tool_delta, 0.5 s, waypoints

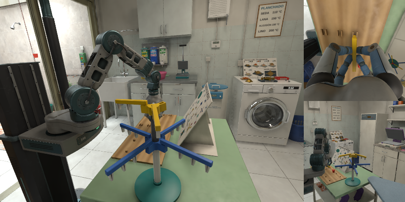R -1 387 842, 0 100 0, 55 0 -84, 17, tips 0 -18 156, 18 0 156, 0 17 156, -18 0 156. Base. Camera 471, -2 30 95, 100 5 0

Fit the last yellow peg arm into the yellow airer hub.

R475554382501500438485t500510495i482500491m500483491r517500491 B500500500
